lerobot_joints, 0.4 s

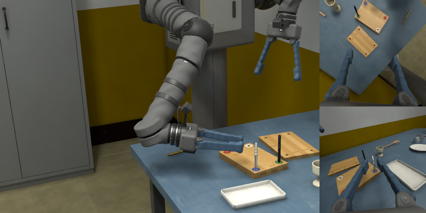R joints 87 1 137 75 6 -140 88, 637 -279 100, 53 83 -16, 84 -54 1, 28. L joints 142 1 -145 110 161 -31 172, 473 -20 221, 12 -25 -96, -90 -44 1, 124. Camera 1774 -1020 694, -86 38 -33, 42 90 -6
{"right_j1.pos": 87.0, "right_j2.pos": 1.0, "right_j3.pos": 136.8, "right_j4.pos": 75.0, "right_j5.pos": 5.9, "right_j6.pos": -140.2, "right_j7.pos": 88.2, "right_grip.pos": 23, "left_j1.pos": 141.6, "left_j2.pos": 1.4, "left_j3.pos": -144.8, "left_j4.pos": 110.2, "left_j5.pos": 161.3, "left_j6.pos": -31.1, "left_j7.pos": 172.4, "left_grip.pos": 100}

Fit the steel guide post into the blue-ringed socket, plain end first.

{"right_j1.pos": 96.7, "right_j2.pos": -5.6, "right_j3.pos": 125.1, "right_j4.pos": 87.1, "right_j5.pos": -2.7, "right_j6.pos": -139.4, "right_j7.pos": 92.0, "right_grip.pos": 74, "left_j1.pos": 141.7, "left_j2.pos": 1.3, "left_j3.pos": -144.8, "left_j4.pos": 110.2, "left_j5.pos": 161.3, "left_j6.pos": -31.1, "left_j7.pos": 172.5, "left_grip.pos": 100}
